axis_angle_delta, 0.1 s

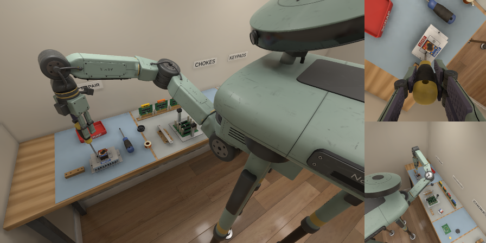R 642 337 205, 0 0 -100, -94 -35 0, 31. Base. Camera 66 419 637, 53 -56 -64, -71 -70 3

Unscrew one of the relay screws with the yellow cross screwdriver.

position: 0.0 0.0 -0.4; rotation: 0.00 -0.03 1.00 6.8; gripper: 0.0
base: 0.0 0.0 0.0
